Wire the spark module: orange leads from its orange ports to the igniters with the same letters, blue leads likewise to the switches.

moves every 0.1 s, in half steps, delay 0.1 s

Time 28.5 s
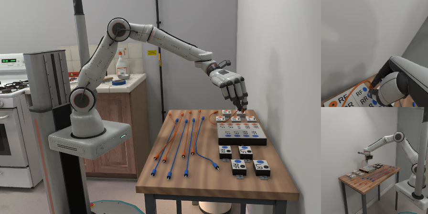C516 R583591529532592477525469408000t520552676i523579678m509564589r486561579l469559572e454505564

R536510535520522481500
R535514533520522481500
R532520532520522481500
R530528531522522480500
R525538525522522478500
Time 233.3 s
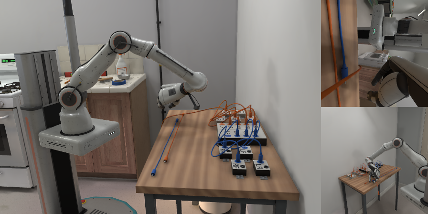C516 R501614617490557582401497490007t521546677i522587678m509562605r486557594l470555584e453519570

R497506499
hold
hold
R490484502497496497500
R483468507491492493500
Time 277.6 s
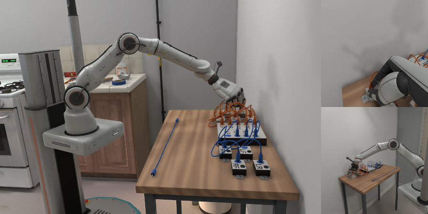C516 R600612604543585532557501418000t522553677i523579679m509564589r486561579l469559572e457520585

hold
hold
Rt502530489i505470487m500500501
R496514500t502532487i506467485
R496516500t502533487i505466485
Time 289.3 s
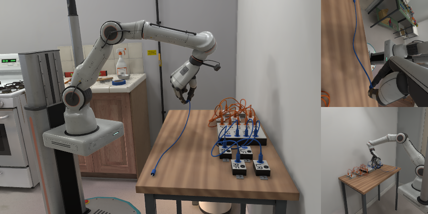C516 R527590567511587547411530465000t521553677i523580679m510564589r486561579l469559572e445506563

R532494446474480483500
R532496446474480483500
R531496447476478482500
R531498447476478482500
R531498447473478481500
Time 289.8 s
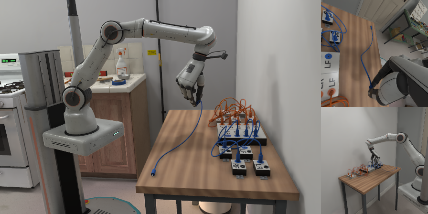C516 R537590552517594530426532441000t521553677i523580679m510564589r486561579l469559572e444506564

R531498447473478481500
R531498447475480480500
R530500445475480480500
R530500445474480483500
R530500445474478483500
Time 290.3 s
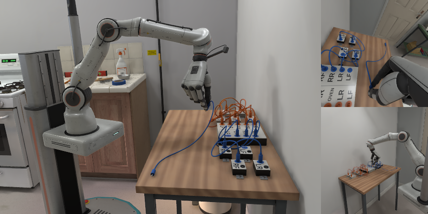C516 R546590536528595512445527421000t521553677i523580679m510564589r486561579l469559572e440503565

R530504445475478480500
R528510446475480480500
R526514447473480481500
R527520448473478481500
R524528452476480482500
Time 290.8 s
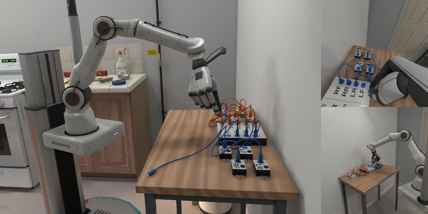C516 R556593521543590498467513406000t521553677i523580679m510564589r486561579l469559572e436501564

R520540458476480482500
R515550466476480482500
R506550483483486485500
R499542496490492491500
R496524500
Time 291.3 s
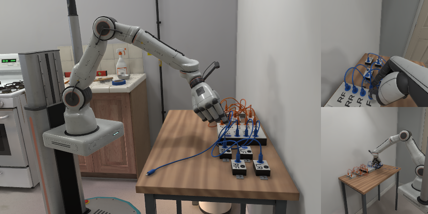C516 R560604513555583491483500401000t521553677i523580679m510564589r486561579l469559572e438501563

hold
hold
Rt501511497i502487496
Rt501507498i502491497
Rt501508498
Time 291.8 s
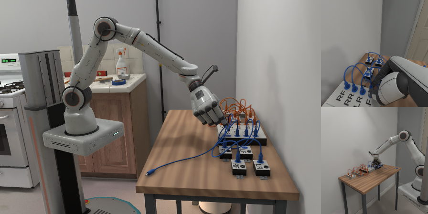C516 R560605513555583490483499401000t521553677i523580679m510564589r486561579l469559572e438502563

Ri501491497m500500501l500500501
Rr500500501
hold
hold
R497504499504500500500t501510497i502490497l501500500
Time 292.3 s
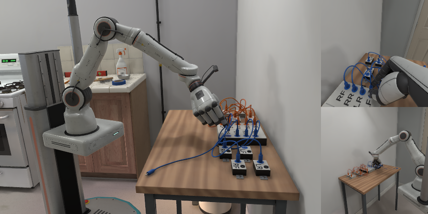C516 R560605513555583490483499401000t521552677i523580679m510564590r486561580l468559573e438502563

R497510499507500501500i502489497r500500499
R497510499505500502500t501512496i502488496
R498508501t501510497i501489497m500500499l501500499
R498508501
R496510500
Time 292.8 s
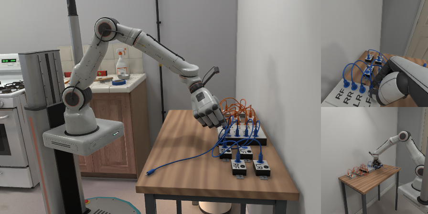C516 R560608514554584493483503402000t521553677i522581679m510564589r486561580l469559572e439502563

R496514500
R496518500t501511497i502488496
R496516500t501513496i503486495
Rt501515495i503483494
Rt501517495i503481494
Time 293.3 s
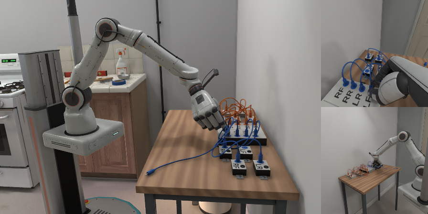C516 R560610513554584493483503402000t522553677i523580679m510564589r486561580l469559572e440503562

Rt501518494i503480493
Rt502523492i504474490
R498508501t503532487i506467485m500500501
R499510503t503533486i506466484
R499512503
R496516501
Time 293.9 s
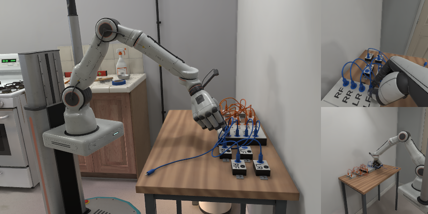C516 R560610514554584493483503402000t522554676i523579679m510564590r486561580l469559572e440503563

R496518500
R496520500
R498522501
R498524501
R496526500
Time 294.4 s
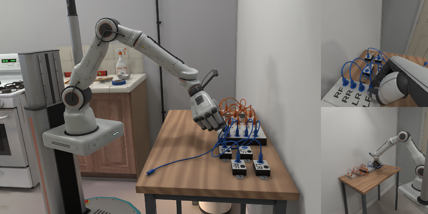C516 R560612514555583493483503402000t522554676i523579679m510564590r486561580l469559572e441503562

R495524498
R495526498
R496528500
R496530500
R496528500
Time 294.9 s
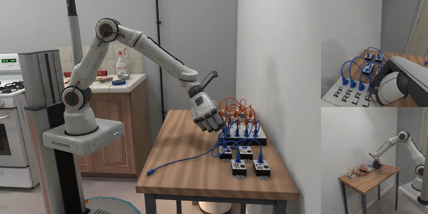C516 R560612514555583493483503401000t523553676i524578679m510564590r486561580l469559572e441503562

R496516500
R497506499499500503500
R497504499
hold
hold
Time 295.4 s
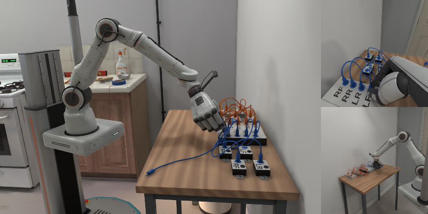C516 R560612514555583492483502401000t522553676i523578679m510564590r486561580l469559572e440503563

R496504500t502530489i505470487r499500501l500500501
R496502500t501516494i502485493m499500503r500497504l500500504
Rt499499499i499502498m499499508r500499507l501497509
R494498500t499494500i499508499m500498509r500498508l501496510
R483486500501500502500t499493500i499508500m500499506r500499505
R472472500500498504500t499494501i499508501m500500503r500500503l501499504
R459454495495492515500t500498500i500503501m500500503r500500503l501500502
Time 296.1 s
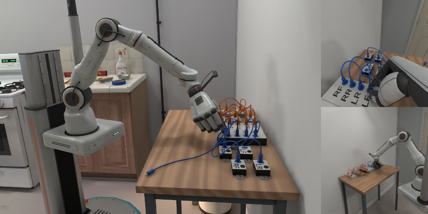C516 R558610514554584492483502401006t521547676i522586678m509563599r486558589l469555583e437501563

R454442488489486526500m500500503r500500503
R455434479487484531500i500499500m500500503r500500503
R457436472487484533500m500500503r500499502
R453444463487484533500r500499502
R449456458487484533500m500499502
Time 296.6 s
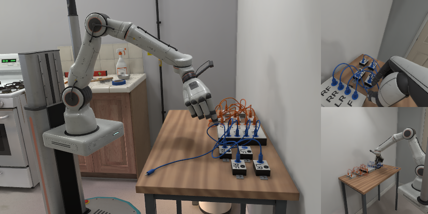C516 R545595509532594489498489401007t521546676i522587678m509563604r486558593l470555585e426496563

R445472455487484533500
R442482452487484533500
R440490451487484531500
R440494451487484531500
R440498453487484531500
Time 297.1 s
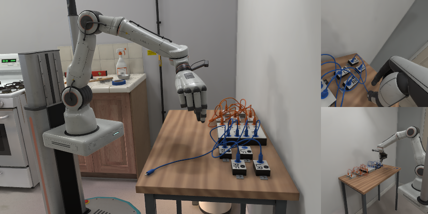C516 R528590496505598481518480404007t521546676i522587678m509562605r486557594l470555585e420494561

R440502453487484531500
R440500453487484531500
R438502454487484533500
R438502452485484534500
R438504454485484532500
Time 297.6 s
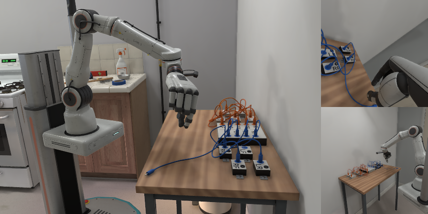C516 R510590482479593469540479411007t521546676i522587678m509562605r486557594l470555585e416492560

R439508455487484531500
R441514455487484531500
R442526456487484531500
R445538459487484531500
R451552464487484531500
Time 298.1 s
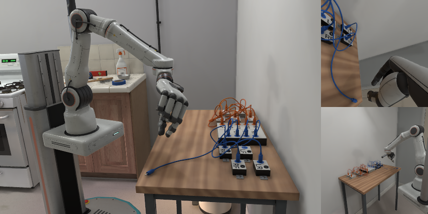C516 R493594469459578453559484421007t521546676i522587678m509562605r486557594l470555585e415492558

R458564470485484532500
R467572477487484531500
R476572484488486529500
R486562491491490521500
R492546497494492511500
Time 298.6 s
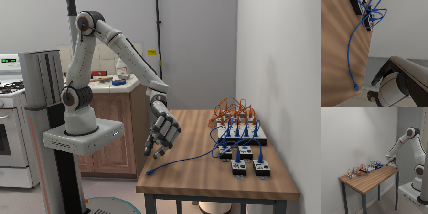C516 R484611461447559439573495432007t521546676i522587678m509562605r486557594l470555585e427497552

R496524501
hold
hold
hold
R500510500503502501500
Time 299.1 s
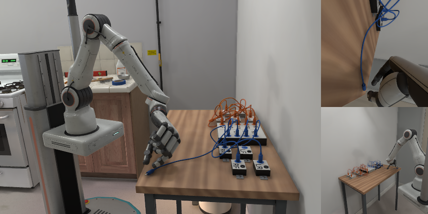C516 R483616461447556436575496434007t521546676i522587678m509562605r486557594l470555585e429499551

R501524502503504501500
R501528504
R501524502
R498518501
R496514500
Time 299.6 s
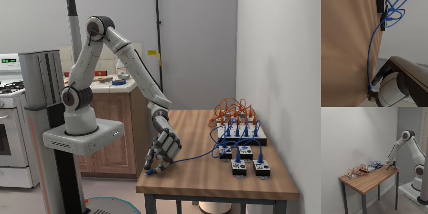C516 R484622461445556438574497432007t521546676i522587678m509562605r486557594l470555585e434502549

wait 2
Rt502502500i500498500
R496504500t501504500i500496500
hold
Rt502504500i501494500
R496504500t502504501i501493500
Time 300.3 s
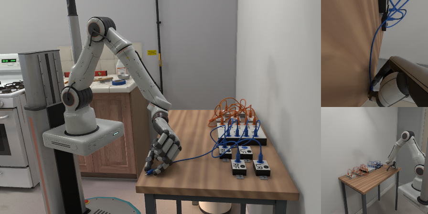C516 R484623461446556438574497433003t520549676i522585679m509562605r486557594l470555585e434502549

Rt502504500i501493499
Rt501505500i501491499
Rt501506500i501490499
Rt502502499i501495498
Rt502509497i502489496m500500498r500500498l500500498
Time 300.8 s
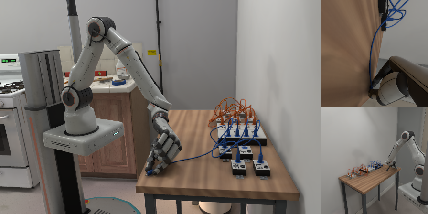C516 R484623461446556437574496433000t520552678i522581680m509562605r486557594l470555585e434502549

Rt503516494i503482492m500499495r500500496l501500496
Rt503520493i504476491r500500496
Rm500500495r500500496l501501496
Rm500500495r500500496l501501496
Rr500500496
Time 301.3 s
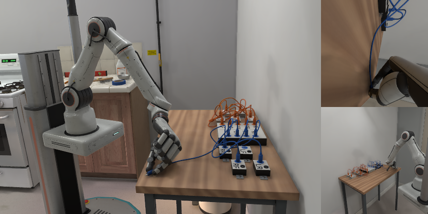C516 R484623461446556437574496433000t520554676i522581679m509562599r486557589l470556580e434502549

R494502502t503518494i504478492m500500496r500501496l500501497
R494488502t503516494i504479492m500500496r500501496l500501497
R496468501503502497500t503516495i504480493m500500496r499501496l500501497
R504440500507506486500t502516495i503481493m500500496r499501496l500501497
R512424502513510478500t502513496i502484495m500501496
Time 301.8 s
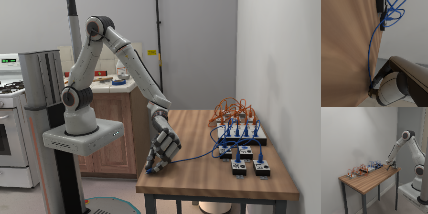C516 R484618462446558439573496432000t521553676i524580679m509562593r486558582l470558575e429499551

R520416503517510472500t501511496i501486495r500502498l500501498
R530414505518512469500t501510497i501488496m500502498l500501499
R538420509516514470500t502512496i502487495r500502499
R548428513516512470500t502514496i502486495r499502499
R558442516516512470500t502510497i502490497
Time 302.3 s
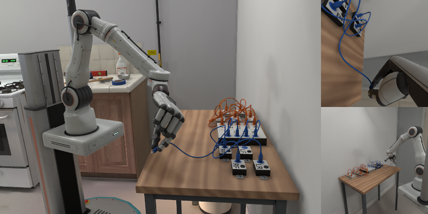C516 R493598464459579454563488423000t520552676i523580679m510564589r486560580l469559572e416493556

R563456518516512470500t502509498i502491498
R570472519516512470500t501508498i501492498
R573482520515512468500t501509498i501490497
R575490520515512468500t502511497i502488496
R573494520515512468500t502513496i502487495
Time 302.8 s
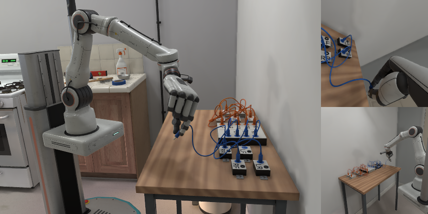C516 R513590470480593471549484414000t520552677i523580679m510564589r485561579l469559572e420494555

R575498522517510467500t502514496i502486495
R573496520515510468500t502516495i502485495
R573496520515512468500i503484495
R574498522517512467500i503484494
R574500522517512467500
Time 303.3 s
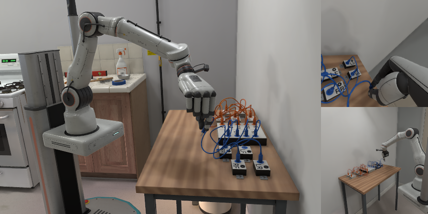C516 R536590476506599486533485407000t520553677i523580679m510564589r485561579l469559572e427497553

R571502521515510468500
R573508520515510468500
R571516521515512468500
R566526521515512468500
R562538520515512468500
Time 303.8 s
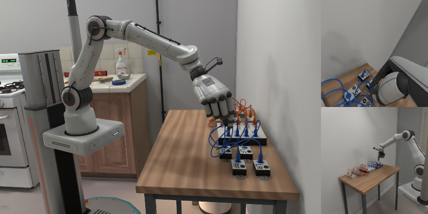C516 R558592483534594499519492402000t520553677i523580679m510564589r485561579l469559572e436502551

R549552515516512470500
R537560511514510471500
R517556506509506479500
R503544503504502490500
R496520500
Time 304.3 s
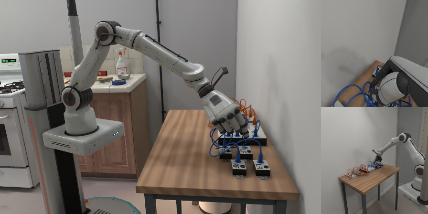C516 R571606486554584505509500400000t520553677i523580679m510564589r485561579l469559572e443507549

R496506500t502511497i501488496
Rt502507498i501492498
hold
Ri502491497m500500501
Ri501490497r500500501l501500501
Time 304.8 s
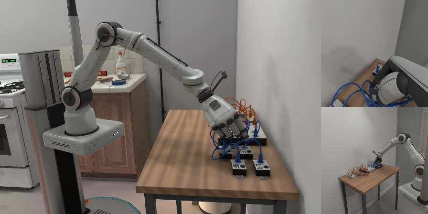C516 R570608486555583505509500400000t521552677i523580679m510564589r485561579l469559572e443507549

hold
hold
R495504504502500499500
R494510507504500499500t502510498i502489497r500500499
R495512504504500499500m500500499l500500499
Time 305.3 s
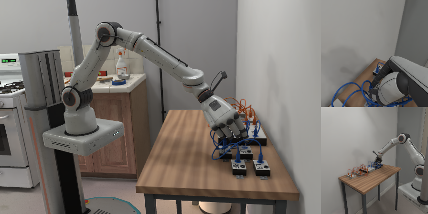C516 R570609487555583506509501400000t521552677i523580679m510564590r486561581l469559573e443507549

R496510500t502510497
R496510500t502511497i502488496r500501499
R498510501t501511497
R498514501t501512497i502487496
R498520501t501514496i502485495
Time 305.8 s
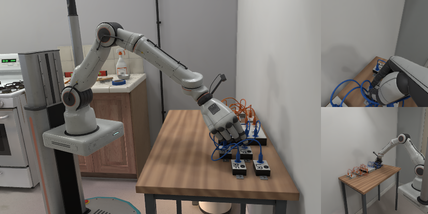C516 R570611487556583507510502400000t521552677i523579679m510564589r486561579l469559572e444508548

R496518500t501516495i502484494
Rt501518494i502482493
Rt501520494i503480493
Rt502521493i504478492
Rt502525491i504475490
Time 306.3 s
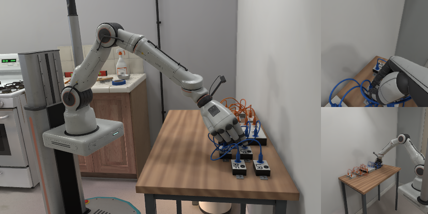C516 R570613487556583507510502400000t522553677i523579679m510564589r486561579l469559572e444508548

R496512501t503533487i506467486
R497512503t503534486i506466485
R497514503
R496518501i506466484
R496520501
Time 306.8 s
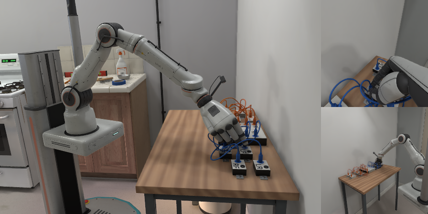C516 R570613487556582507509502400000t522554677i524579679m510564589r486561579l469559572e444508548

R496522501
R496526501
R496528501
R496530501
R496524501
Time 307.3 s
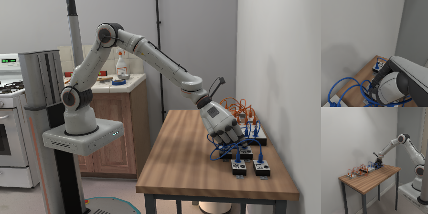C516 R569614487557582507510502400000t522553677i523578679m510564589r486561579l469559572e444509548

R496528501
R496530501
R496532501
R496530501
R498518501
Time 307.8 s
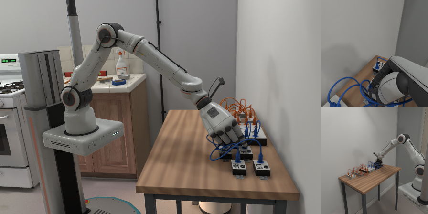C516 R569614487557582507510502400000t523553677i523578679m510564589r486561579l469559572e444509548

R499506503
R499506503
hold
R496506501
hold
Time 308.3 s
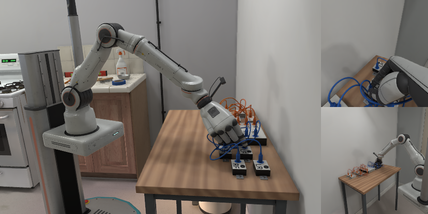C516 R569614487556583507509502400000t522553677i523578679m510564589r486561579l469559572e444509548

Ri506467485
Rt502520492i503481491m500500503r500499502l501499502
R496504501t500493499i499511500m499499506r500498505l501498504
R496502501t500477500i499524500m499496511r500495510l501497510
R494498500t500475501i499522500m499498512r500497511l501498506
R487486499t500474500i499521500
R478474498t499482499i499509500m500502505r500501504l500500502
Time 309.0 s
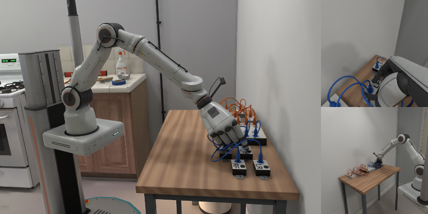C516 R568614487555583507509502400031t522529677i522602678m509561603r486557592l469556580e443508548

R471456497i499504500m500501502r500500502
R467440498l500500502
R471420498l501500502
R476410499t500501500
R481404501t500503500
